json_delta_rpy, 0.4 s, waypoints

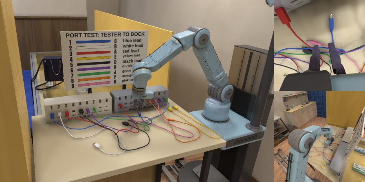R 597 -9 80, 1 -21 -98, -99 12 -4, 19. Base. Camera 1057 973 599, -39 -84 -38, -91 41 5

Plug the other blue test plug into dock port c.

{"arm": {"position": {"x": -20.1, "y": 2.5, "z": -1.5}, "rotation": {"roll": 0.2, "pitch": 1.9, "yaw": -0.3}}, "base": {"forward": 0.0, "left": -0.1, "turn_left": 0.0}}
